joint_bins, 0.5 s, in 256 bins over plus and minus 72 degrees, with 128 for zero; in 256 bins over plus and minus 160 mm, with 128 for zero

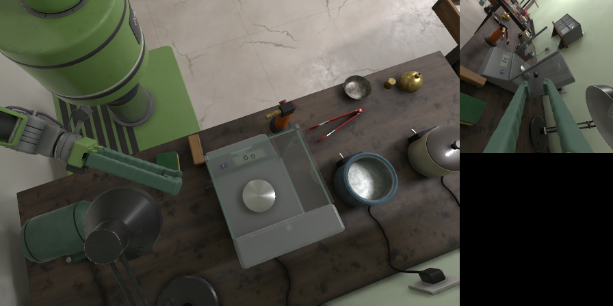R joints 113 58 131 106 74 -75, 177 -503 214, 77 -55 -32, 0 -50 87, 40. Torso joints 112. Camera 268 -670 860, 9 27 -96, 94 -34 -1

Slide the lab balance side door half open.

117 131 125 139 130 129 73 128
